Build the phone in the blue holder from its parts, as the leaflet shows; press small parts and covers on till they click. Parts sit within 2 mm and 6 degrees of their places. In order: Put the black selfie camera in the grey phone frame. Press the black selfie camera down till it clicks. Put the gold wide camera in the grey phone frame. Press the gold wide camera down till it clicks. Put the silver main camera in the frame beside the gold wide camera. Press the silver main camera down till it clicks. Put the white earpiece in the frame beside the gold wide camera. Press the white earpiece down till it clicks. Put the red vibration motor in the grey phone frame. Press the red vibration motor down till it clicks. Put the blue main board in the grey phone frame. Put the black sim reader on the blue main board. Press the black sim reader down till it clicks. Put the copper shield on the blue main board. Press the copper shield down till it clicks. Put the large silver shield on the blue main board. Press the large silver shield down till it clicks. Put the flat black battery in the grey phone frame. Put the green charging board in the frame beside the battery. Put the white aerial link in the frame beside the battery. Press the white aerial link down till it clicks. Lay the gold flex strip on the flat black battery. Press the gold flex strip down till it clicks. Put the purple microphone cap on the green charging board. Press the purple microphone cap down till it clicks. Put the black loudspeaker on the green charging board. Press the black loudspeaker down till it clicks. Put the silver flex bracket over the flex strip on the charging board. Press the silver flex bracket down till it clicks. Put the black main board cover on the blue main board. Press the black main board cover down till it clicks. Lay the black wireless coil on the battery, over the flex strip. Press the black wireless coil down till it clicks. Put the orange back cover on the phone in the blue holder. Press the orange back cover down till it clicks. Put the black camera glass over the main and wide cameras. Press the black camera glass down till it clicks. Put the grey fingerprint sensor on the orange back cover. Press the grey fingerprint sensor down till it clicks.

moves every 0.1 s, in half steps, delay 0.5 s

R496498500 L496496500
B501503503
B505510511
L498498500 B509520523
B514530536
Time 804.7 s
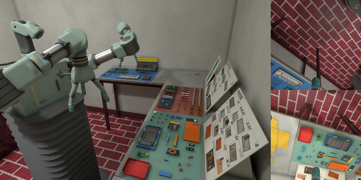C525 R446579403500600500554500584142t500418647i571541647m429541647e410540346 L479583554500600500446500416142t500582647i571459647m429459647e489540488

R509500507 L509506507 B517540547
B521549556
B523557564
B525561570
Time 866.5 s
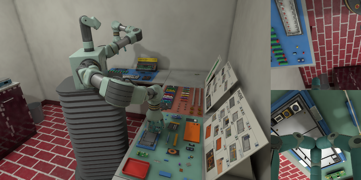C525 R518653436500600501515501401003t500490633i508504633m491505633e479565384 L452583664500600500505500400142t500582647i571459647m429459647e499541616

hold
hold
hold
hold
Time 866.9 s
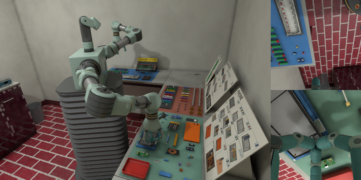C525 R513655421500600501515501401003t500490633i508504633m491505633e466569377 L452583664500600500505500400142t500582647i571459647m429459647e499541616

R498502502
R498506504
R498508504
R498506502
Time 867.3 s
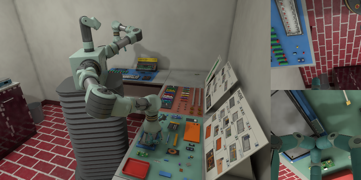C525 R513657421500600500515500401003t500490633i508504633m491505633e466570377 L452583664500600500505500400142t500582647i571459647m429459647e499541616

hold
hold
R498498500
hold
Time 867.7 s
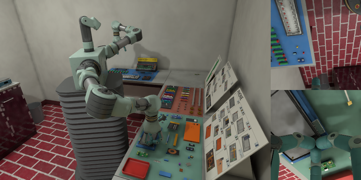C525 R513657421500600500515500401003t500490633i508504633m491505633e466570377 L452583664500600500505500400142t500582647i571459647m429459647e499541616

hold
hold
R498500500
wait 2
R498500500
Rt500502499i497499498m503497498
Rt500501499i499500499m501499499
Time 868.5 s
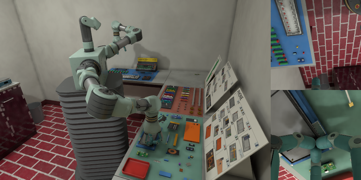C525 R513658421500600500515500401003t500490633i508504633m491505633e466570377 L452583664500600500505500400142t500582647i571459647m429459647e499541616

Rt500499500i501500500m499500500
Rt500498500i502501500m498501500
Rt500496500i503502500m497502500
Ri503502500m497502500
Ri503502500
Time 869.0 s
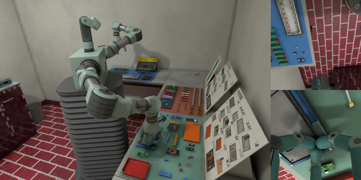C525 R513659421500600500515500401003t500490633i508504633m491505633e467570377 L452583664500600500505500400142t500582647i571459647m429459647e499541616

hold
Ri501501500
hold
hold
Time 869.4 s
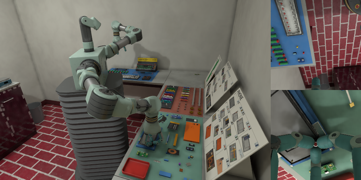C525 R513659421500600500515500401008t500488632i510506633m489506633e467570377 L452583664500600500505500400142t500582647i571459647m429459647e499541616

R500490500
R498484500t500504500i496498500m504498500
Rt500505500m504497500
Ri496497500m504497500
Rt500504500i496497500m504497500
Rt500504500i496497500m505498500
R500496498t500505500i495498500m504498500
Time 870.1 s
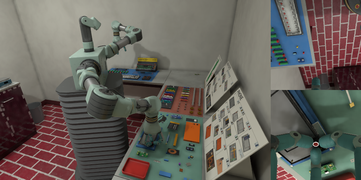C525 R513659421500600500515500401012t500486632i512507633m488507633e467570377 L452583664500600500505500400142t500582647i571459647m429459647e499541616

R498498498t500502498i497498497m504498497
R498502498t500503497i495497496m505497496
R498508500
R498512500t500504498
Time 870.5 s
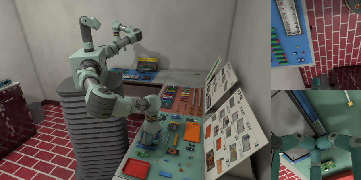C525 R513657421500600500515500401002t500491632i508504633m492504633e466570377 L452583664500600500505500400142t500582647i571459647m429459647e499541616

R498514500
R498516500
R498518500t500503499
R498520500t500505498i493496496m508496496
R496520500t500506497i491495495m510495495
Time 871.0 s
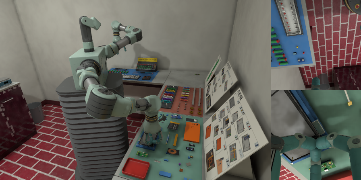C525 R513658421500600500515500401000t500493633i507504633m493504633e466570377 L452583664500600500505500400142t500582647i571459647m429459647e499541616

hold
R496518498
R496510498
R496502498
